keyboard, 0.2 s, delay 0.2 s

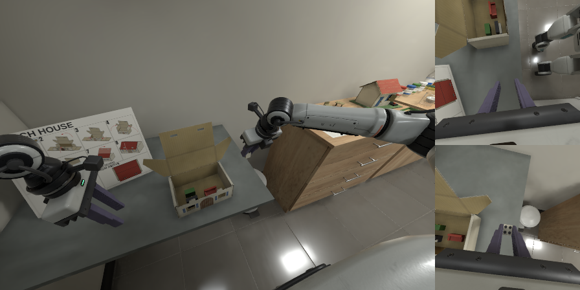R 126 418 453, -16 91 38, 92 0 40, 23. L -287 419 194, 19 98 8, 40 0 -92, 40. Base. Camera 540, 0 64 77, 100 0 0

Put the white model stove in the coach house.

R> a35 r7 s22 x7 L> d20 f1 w8
